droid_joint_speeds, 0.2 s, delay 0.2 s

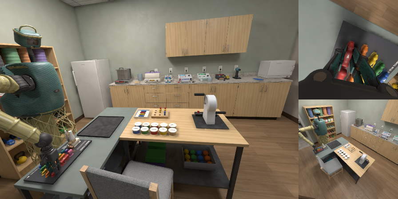R joints 121 60 9 109 88 35 -57, 553 -527 33, 0 0 -100, -100 -10 0, 21. Torso joints 764. Base. Camera 1313 -1060 712, -16 93 -33, 99 15 -6

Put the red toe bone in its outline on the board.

[0.00, 0.00, 0.00, 0.00, 0.00, 0.00, 0.00, 0.73, 0.000, 0.000, 0.000, 0.00]
